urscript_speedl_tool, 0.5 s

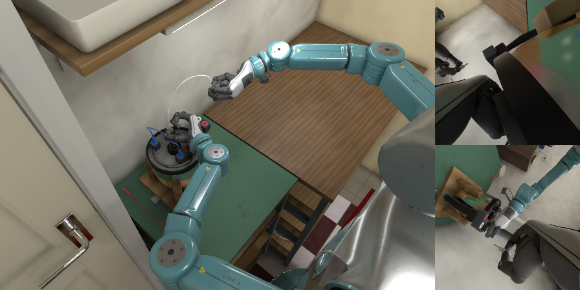R -28 634 678, -94 26 22, -23 0 -97, 0, tips 18 36 106, 19 53 108, 7 45 62. L -149 709 596, -93 20 31, -30 6 -95, 11, tips 18 -29 106, 17 -66 108, 6 -43 74. Base. Camera 911, 0 80 59, 100 0 0

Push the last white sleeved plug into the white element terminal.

speedl(in_tool([0.004, 0.013, 0.009, 0.00, 0.00, 0.00]), a=5) # right
rq_move(254) # right
set_thumb([0.000, 0.000, 0.000]) # right
set_index([0.000, 0.000, 0.000]) # right
set_middle([0.000, 0.000, 0.000]) # right
speedl(in_tool([-0.035, 0.018, -0.134, 0.00, 0.01, 0.03]), a=5) # left
rq_move(227) # left
set_thumb([0.000, 0.000, 0.000]) # left
set_index([0.000, 0.000, 0.000]) # left
set_middle([0.000, 0.000, 0.000]) # left
set_base([0.000, 0.000, 0.000])
